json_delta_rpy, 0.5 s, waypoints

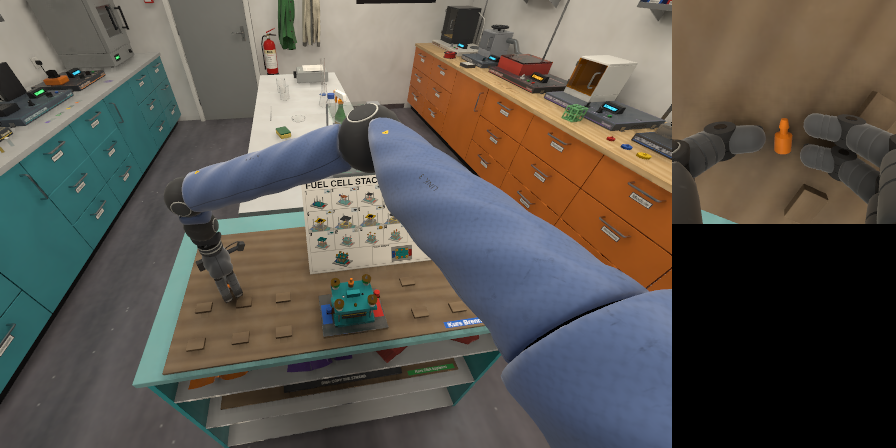R 680 294 13, 1 -1 -100, -86 -51 0, 31, tips 0 -28 158, 15 26 160, -15 26 160. Base. Head -4 42. Camera 141 -5 752, 74 -5 -67, -6 -100 0

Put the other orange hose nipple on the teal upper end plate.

{"arm": {"position": {"x": 0.6, "y": -0.2, "z": -1.9}, "rotation": {"roll": 0.1, "pitch": 0.0, "yaw": 0.0}, "thumb": {"thumb_x": 0.0, "thumb_y": 0.2, "thumb_z": -0.1}, "index": {"index_x": 0.0, "index_y": -0.5, "index_z": -0.4}, "middle": {"middle_x": 0.0, "middle_y": -0.5, "middle_z": -0.4}}, "head": {"pan": -0.1, "tilt": 0.0}}
